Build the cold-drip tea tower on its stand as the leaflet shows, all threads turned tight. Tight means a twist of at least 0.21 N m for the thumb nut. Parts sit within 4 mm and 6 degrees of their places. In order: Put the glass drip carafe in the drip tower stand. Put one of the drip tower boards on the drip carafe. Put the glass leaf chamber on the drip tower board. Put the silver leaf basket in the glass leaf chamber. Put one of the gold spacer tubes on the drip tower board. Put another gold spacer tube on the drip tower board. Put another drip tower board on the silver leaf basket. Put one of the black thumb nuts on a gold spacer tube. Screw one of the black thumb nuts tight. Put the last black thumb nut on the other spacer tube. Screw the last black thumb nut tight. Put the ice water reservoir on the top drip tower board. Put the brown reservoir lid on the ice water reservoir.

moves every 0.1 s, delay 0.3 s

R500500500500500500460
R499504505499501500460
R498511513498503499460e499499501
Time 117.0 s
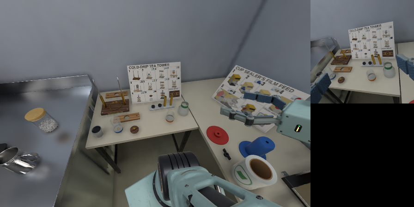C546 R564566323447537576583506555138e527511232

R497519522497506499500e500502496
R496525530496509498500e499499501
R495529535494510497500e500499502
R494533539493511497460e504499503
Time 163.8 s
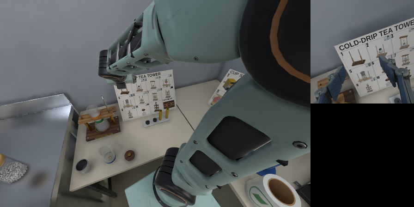C546 R455584378485568572598500520078e524500273

R488509481500497500500
R481514471500495500500
R475518463500494500500
R472520459500493500500
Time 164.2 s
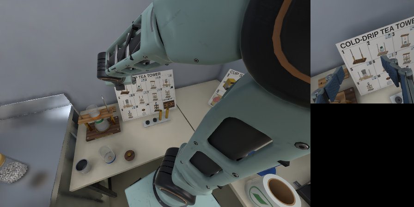C546 R453585375484568572598500521086e524500273

R472520459500493500500
R472521459500493500500
R472521458499493500500
R472520458499492500500
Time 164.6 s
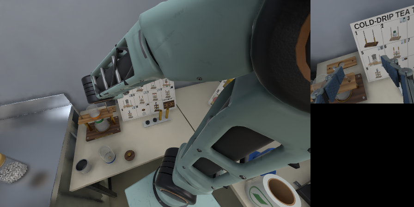C546 R442593359478567570595499530086e524500272

R471520458500492500500
R471521459500493500500
R472521459499493500500
R473521457499492501500
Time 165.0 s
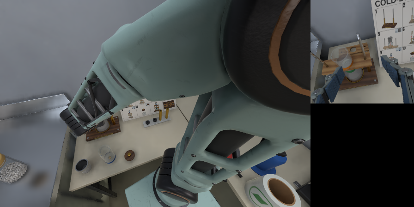C546 R430601340470567568591499541086e518499273

R476521456499492501500
R480522455500492500500
R485522455500492500500
R491523453500491500500
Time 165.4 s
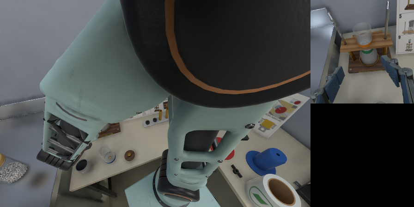C546 R418611321463567564586500550086e506499274

R494524454499491500500
R496530458499492500500
R498534467500494500500e461513488
R499532481
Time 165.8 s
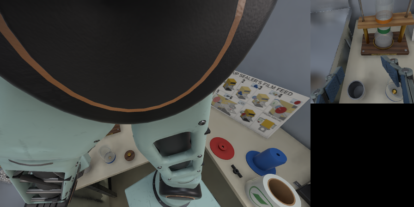C546 R413621301455567560580500560086e494501273

R500526491499498500500
R500515498
hold
hold
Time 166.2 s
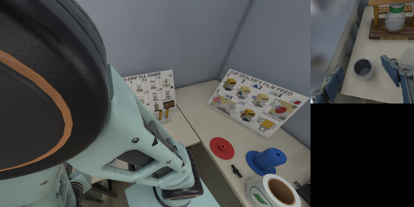C546 R412635289451567557576500566086e478507269

hold
R496508503
R492515506
R489518508
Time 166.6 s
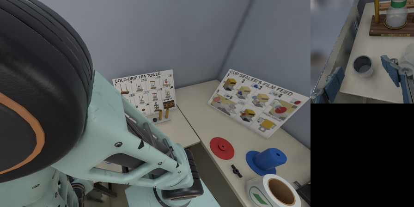C546 R412637288451567556575500566086e474508268

R490516509
R491515510
R492513509
R495507505
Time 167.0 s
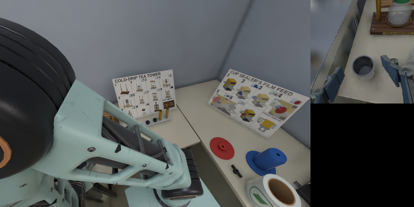C546 R409643291451567556575500566086e467512269

hold
hold
hold
hold
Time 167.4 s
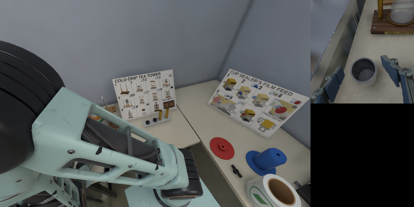C546 R406648294451567556575500566086e461516270

R500500500500500500460
hold
hold
hold
hold
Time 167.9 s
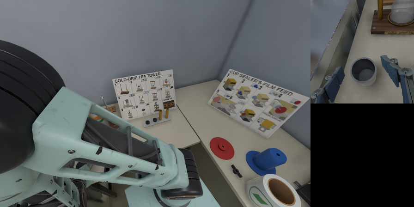C546 R406647294451567556575500566082e461516270

hold
hold
hold
R500494500
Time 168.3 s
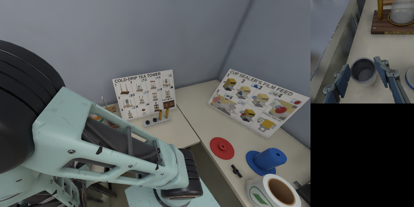C546 R406647294451567556575500566056e461516270

R500484501500501500500
R502473507500503500500
R504464518500505500500
R506459527500506500500
R507459532500506500500
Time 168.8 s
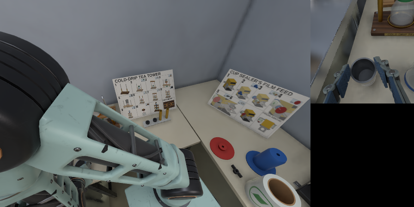C546 R406644294451567556575500566056e464514271

R507461533501506500500
R507461533501507500500
R508460534500507500500
R508461534500507500500
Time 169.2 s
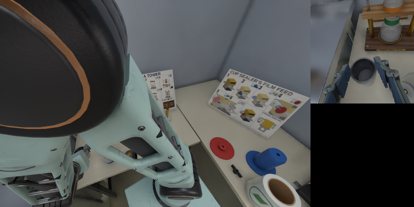C546 R408627305456567559580500560056e483504274

R507460535501507500500
R506461534501507500500
R504464537501507500500
R501469541501506500500
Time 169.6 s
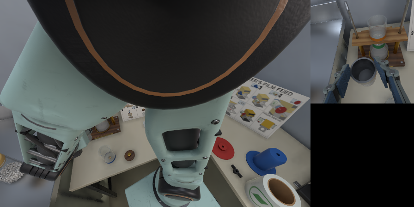C546 R411610320462568563586501552056e500500275

R496478545501506500500
R491487546501506500500
R489494541501505500500
R490499531501504500500
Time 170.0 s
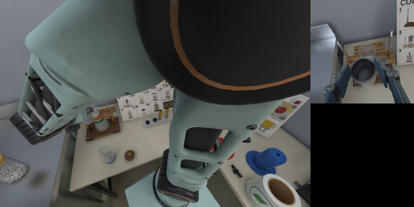C546 R413594336468567567590500543056e508499275

R493500519
R497501507
R500500501500500501500
hold
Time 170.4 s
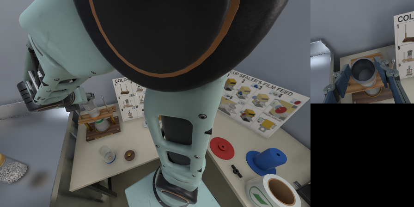C546 R409591354474568569594499535056e499500279

hold
R499501499
R499503499
R499504498
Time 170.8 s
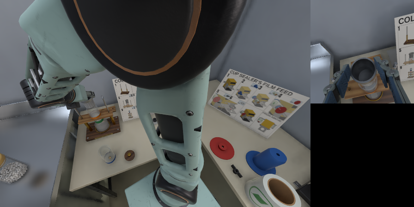C546 R408591356474567569594500535056e498501280

R500504498
R500504499
R500505499
R500505499
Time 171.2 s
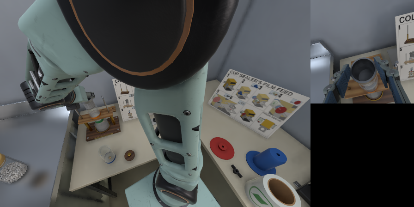C546 R408592355474567569594500535056e497501280

R500505499
R500505500
R500505500
R500503500
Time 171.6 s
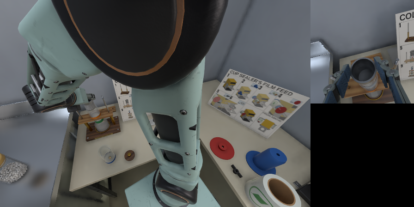C546 R408594355474567569594500535056e496501280

hold
hold
R500507500
R500514500
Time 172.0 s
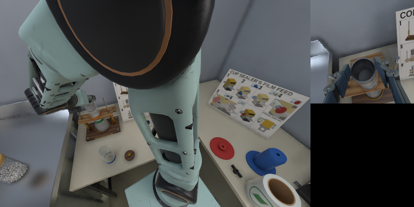C546 R408596355474567569594500535056e495501281

R500518500
R500519500
R500515500
R500510500
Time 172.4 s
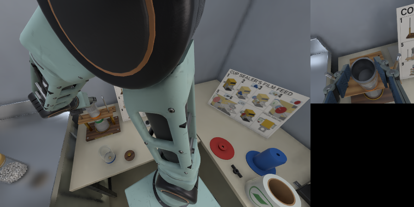C546 R407600355474567569594500535056e494502281

R501507500
R501506500
hold
hold
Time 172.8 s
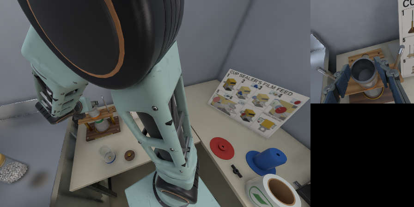C546 R407606355474567569594500535056e490503283

hold
R500500500500500500522
hold
R500500500
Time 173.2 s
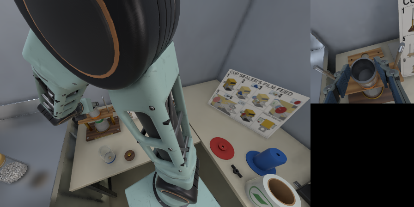C546 R408607355474567569594500535056e489503283

hold
hold
hold
R502497495500501500500
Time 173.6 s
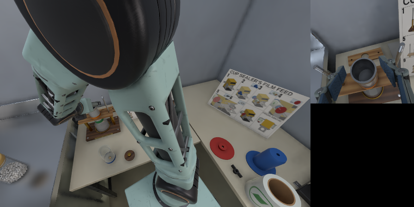C546 R408607355474567569594500535078e489503283

R505493485500504500500
R511488474500507500500
R517484465500511500500
R529485468500515500500
R541493479500518499500
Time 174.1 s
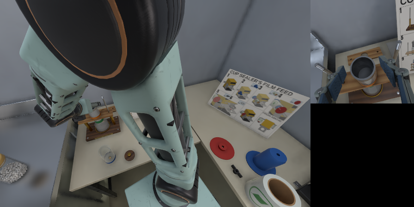C546 R409606352476567570595500532078e490502282

R549503497500520499500
R551510512500520499500
R550514520500518499500
R550516522500518499500
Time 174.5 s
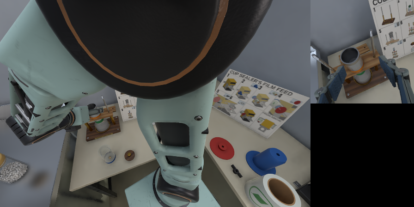C546 R421600340490567574599501513078e498501277

R548515521499517500500
R548515522499517500500
R548515521500517500500
R548515521500517499500
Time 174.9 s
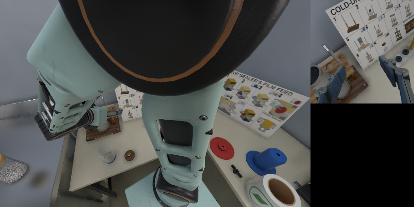C546 R443605347511567573599500485078e499500278

R547514521500517499500
R548515521500517500500e488503510
R548515520500517500500
R547515520500517500500
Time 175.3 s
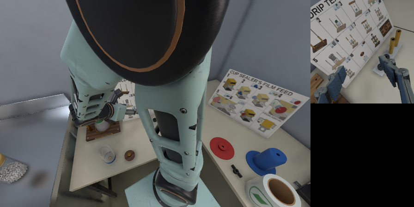C546 R464612357529568568592500460078e497501282

R548515521500517500500
R548515521500517500500
R546514520500516500500
R545514520500516500500
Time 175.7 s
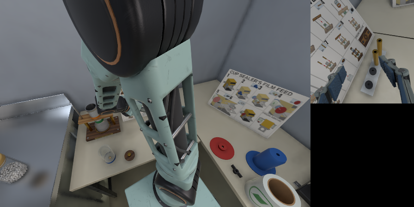C546 R485619367546568558578500438078e492503287

R539512518501513500500
R529509513501510500500
R518505508500506500500
hold
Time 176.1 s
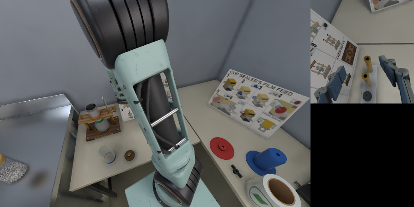C546 R506626376559568544560500420078e486507298

hold
hold
R500500500
R500501500500500500468
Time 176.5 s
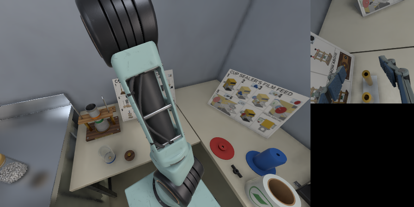C546 R515628380563568537551500414078e484509304

R500508499
R500516499
R499519499
R499519499
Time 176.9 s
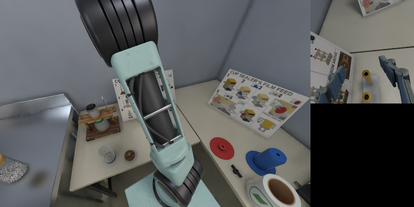C546 R514628380563568538551500414076e484509304

R499518500500500500500
R500516500
R500509500
hold
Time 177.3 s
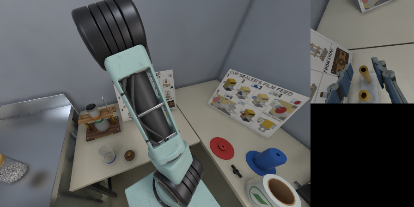C546 R514636380563568538551500414046e478513308

hold
R500500500500500500463
hold
hold
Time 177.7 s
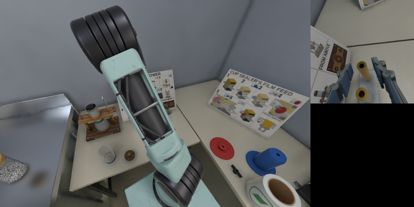C546 R514640380563568538551500414046e475516311

hold
hold
hold
R500498500
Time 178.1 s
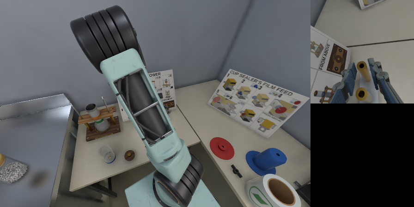C546 R514640380563568538551500414023e475516311

R500489500500498500500
R500478500500496500500
R500466500500494500500
R499459500500493500500
